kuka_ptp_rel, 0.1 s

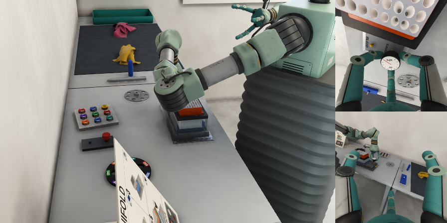R joints 8 38 21 128 -93 84 -131, 397 -210 290, 38 92 -7, 87 -38 -30, 142, tips 0 -82 147, 71 41 147, -71 41 147. L joints 49 50 -49 116 118 -124 16, 431 244 72, 1 -15 -99, -14 98 -15, 38, tips 0 28 146, 25 -13 146, -22 -13 145. Torso joints 419. Base. Camera -301 1186 683, 54 -68 -50, -77 -64 2

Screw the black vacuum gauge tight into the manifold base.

L: PTP_REL {A1 -0.22, A2 -0.05, A3 0.08, A4 -0.15, A5 -0.26, A6 0.12, A7 -0.26}
L: GRIP(23.6)
